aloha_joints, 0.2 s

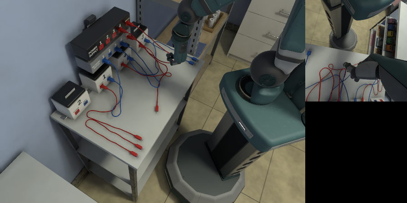R joints 42 -3 139 36 -141, 292 -252 238, 17 -67 -72, -5 73 -68, 0, tips 60 54 111, 21 45 120, 5 46 118. Torso joints 714. Base. Camera 575 335 841, -20 -53 -82, -96 29 5
[0.730, -0.052, 2.431, 0.621, -2.456, 0.00, 0.060, 0.054, 0.111, 0.021, 0.045, 0.120, 0.005, 0.046, 0.118, 0.714, 0.000, 0.000, 0.000]

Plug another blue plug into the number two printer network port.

[0.903, -0.004, 2.423, 0.603, -2.217, 0.00, 0.060, 0.054, 0.111, 0.020, 0.046, 0.120, 0.005, 0.046, 0.117, 0.714, 0.000, 0.000, 0.000]
